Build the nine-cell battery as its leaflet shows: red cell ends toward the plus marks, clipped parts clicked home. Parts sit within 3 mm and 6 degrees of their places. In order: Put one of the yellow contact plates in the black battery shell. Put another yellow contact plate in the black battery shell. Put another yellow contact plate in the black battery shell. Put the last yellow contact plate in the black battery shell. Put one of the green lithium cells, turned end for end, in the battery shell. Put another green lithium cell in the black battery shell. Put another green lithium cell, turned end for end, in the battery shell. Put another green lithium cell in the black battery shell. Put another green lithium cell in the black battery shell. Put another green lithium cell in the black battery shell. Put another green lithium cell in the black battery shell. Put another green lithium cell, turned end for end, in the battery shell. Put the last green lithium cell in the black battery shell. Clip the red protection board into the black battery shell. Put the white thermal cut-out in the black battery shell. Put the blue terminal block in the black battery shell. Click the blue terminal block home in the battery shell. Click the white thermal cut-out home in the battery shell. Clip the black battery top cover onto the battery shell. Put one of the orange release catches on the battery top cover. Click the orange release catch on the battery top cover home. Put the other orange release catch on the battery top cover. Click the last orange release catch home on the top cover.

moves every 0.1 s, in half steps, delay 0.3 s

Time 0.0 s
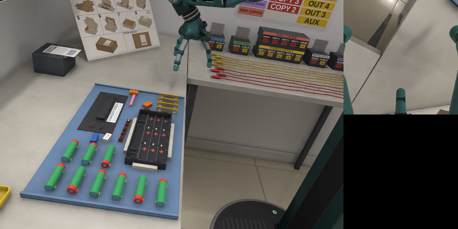C533 R526597493500600500400500501148t500416653i573542653m427542653e562521460

hold
B501500503
B503500512
B507500525
R497500498 B510500538
B513501549
R496502495 B516501558
B518501565
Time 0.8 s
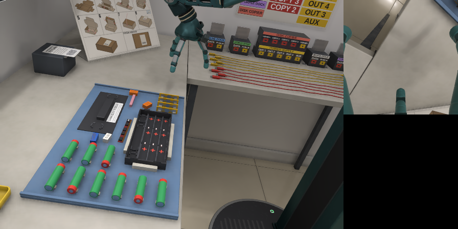C533 R521597488500600500400500496148t500416653i573542653m427542653e559521457

B520501571
B521501575
B521501576
B521502577
R501498498 B520502574
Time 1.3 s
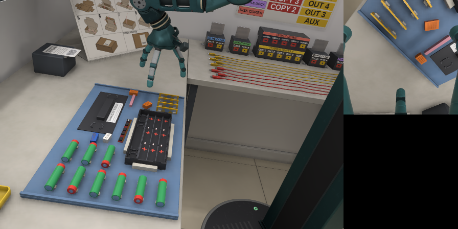C533 R498597455500600500404500472148t500416653i573542653m427542653e544521436

B519501568
B517501560
B514501553
R501500503 B512501543
B509501532
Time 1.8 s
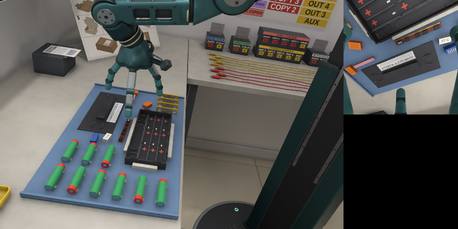C533 R484597412500600500415500447148t500416653i573542653m427542653e533521406

B506501520
R501498503 B502500508
R500498504
hold
hold
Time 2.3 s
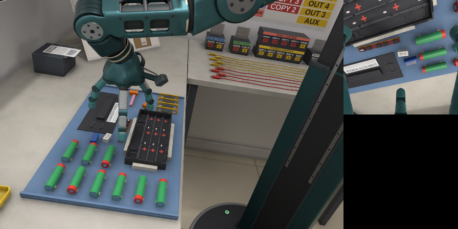C533 R481597392500600500423500436148t500416653i573542653m427542653e530521390

hold
hold
R501504517500492500500t500503500i498499500m502499500
R503508539500482500500t500508500i493496500m507496500
R509512559500474500500t500512500i490494500m510494500
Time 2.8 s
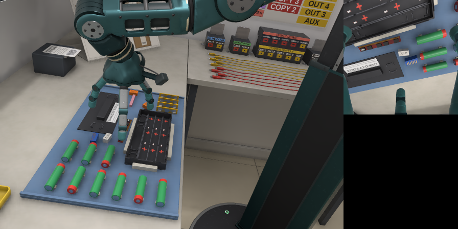C533 R481597393500600500423500436148t500416653i573542653m427542653e530521390

R518514571500468500500t500510500i490494500m510494500
R528516579500466500500t500508500i491495500m509495500
R533516582502464501500t500505500i491495500m509495500
R540518582502464501500t500505500i491495500m509495500
R544518582500464500500t500506500i491495500m509495500
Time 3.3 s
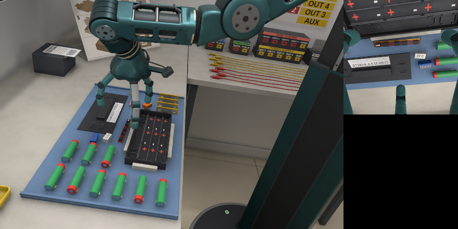C533 R484600406500600499438500421126t500428653i562536653m438536653e536530395

R552516582500462500500t500507500i491495500m509495500
R557516580502462501500t500508500i490494500m510494500
R560518575502466501500t500508500i490494500m510494500
R559516565502468501500t500508500i490494500m510494500
R554512550503474499500t500508500i490494500m510494500
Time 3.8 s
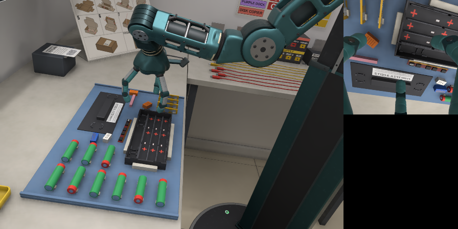C533 R497604429500600499469499405100t500438653i549528653m451528653e555546404

R544508535501480498500t500508500i489494500m511494500
R524506519500488500500t500509500i489494500m511494500
Rt500512500i489494500m511494500
Rt500512500i489493500m511493500
Rt500513500i489493500m511493500
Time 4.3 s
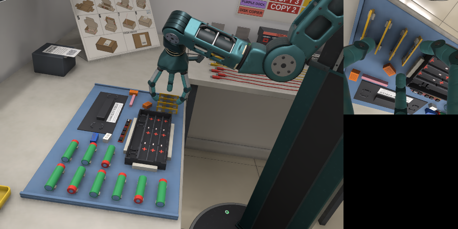C533 R511608443500600500494500400069t500450653i534520653m466520653e572554407

Rt500513499i489494499m511494499
Rt500513499i494497499m506497499
Rt500513500i495497500m505497500
Rt500511500i498499500m502499500
Rt500501499i494497498m506497498
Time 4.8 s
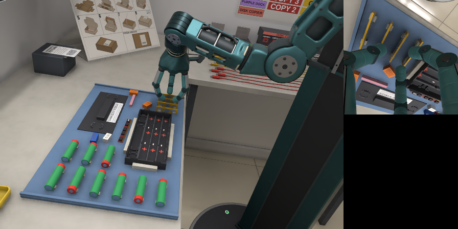C533 R511608443500600500495500400032t500469653i518510653m482510653e573555407

Rt500501500i499500500m501500500
Rt500501499i499499499m501499499
Rt500507499i496498498m504498498
R500506500t500509497i491495495m509495495
R500514500t500508497i491495495m509495495
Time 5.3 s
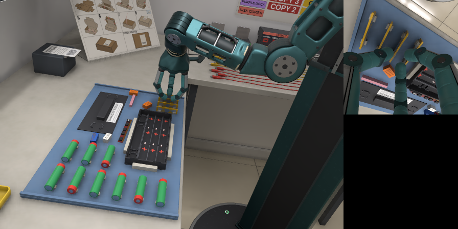C533 R511608443500600500494500400018t500479652i514508652m486508652e573555407

R500522500t500497501i504502502m496502502
R500526500t500496503i508504504m492504504
R502524501
R501518503t500499501
R499510502
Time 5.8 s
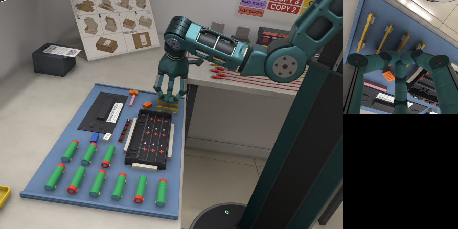C533 R511612443500600500494500400007t500485650i509505650m491505650e573555407

R500504500
hold
hold
Rt500502500i499499500m501499500
Rt500504500i496498500m504498500
Rt500504500
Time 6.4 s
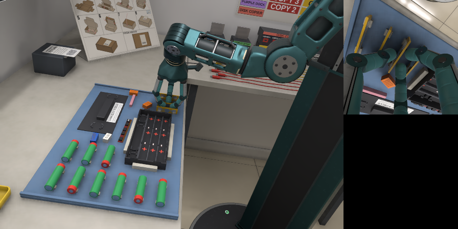C533 R511615443500600500494500400017t500483652i515508652m485508652e573555407

Rt500504500i496498500m504498500
Rt500504500i496498500m504498500
Rt500504500i496498500m504498500
Rt500499500i496497500m504498500
Rt500499500i495497500m505497500
Ri495497499m501499499
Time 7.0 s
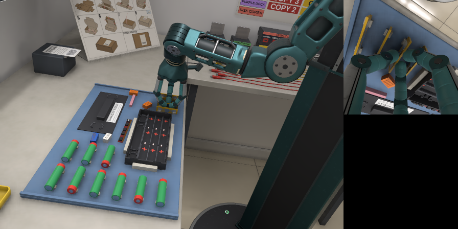C533 R511615443500600500494500400008t500488652i511506652m489506652e574555407

Rt500505498i497498498m503498498
Rt500509496i494496495m507496495
Rt500511495i490494492m511493493
hold
hold
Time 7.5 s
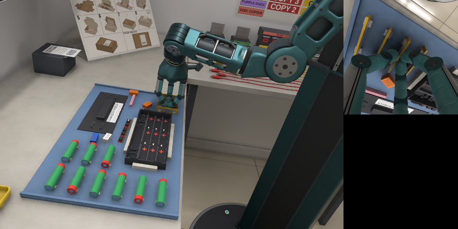C533 R511615443500600500494500400003t500487653i507504653m492505653e574555407

R500478500
R499458495i490495494
R497456470
R494464443
R490480422
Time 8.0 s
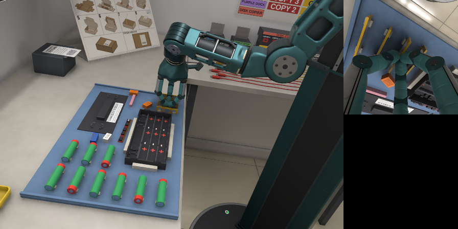C533 R511613443500600500494500400001t500489652i506504652m493504652e574555407

R487494408
R487500404
R488500402
R487500404
R489500405
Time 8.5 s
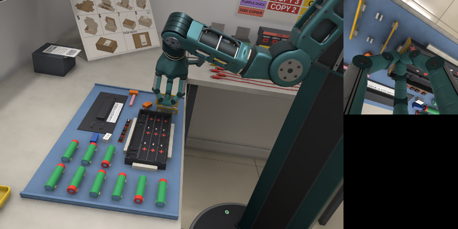C533 R509606427500600500495500400001t500489652i506504652m493504652e573555402

R488500410
R489502417
R491506432i491495495m510495494
R494510452m511495494
R498506476m511495494
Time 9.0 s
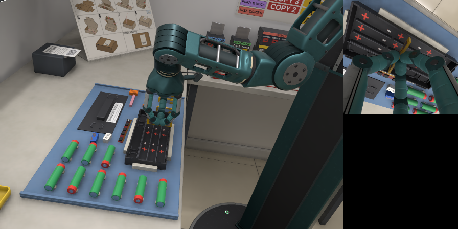C533 R505606401500600501494501400001t500489652i506504652m493504652e569553394

R500502493m511496494
Rm510496494
Rm511496494
Ri491495495m511496494
R499508502504500498500m511496494
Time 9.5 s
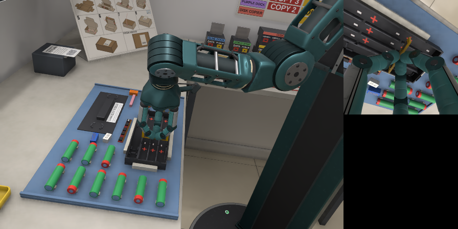C533 R503607390500600500494500400001t500489652i507504652m493504652e566552390

R498514503508500498500m511496494
R497514501m511496494
R498512499m511496494
R502510501m511496494
R503508499m511496494
